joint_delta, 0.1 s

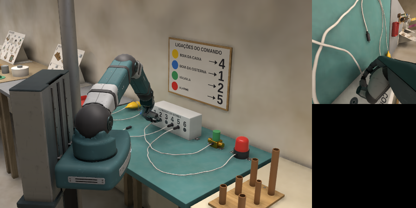R joints -83 66 63 11 -75, 183 743 44, 62 31 -72, -69 64 -33, 3, tips 18 33 106, 18 58 108, 7 45 63. Torso joints 653. Base. Camera 362 -1033 757, -10 94 -32, 99 10 0

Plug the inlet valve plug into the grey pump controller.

R500501498501500497t499507496i502490494m500500501 B500500500
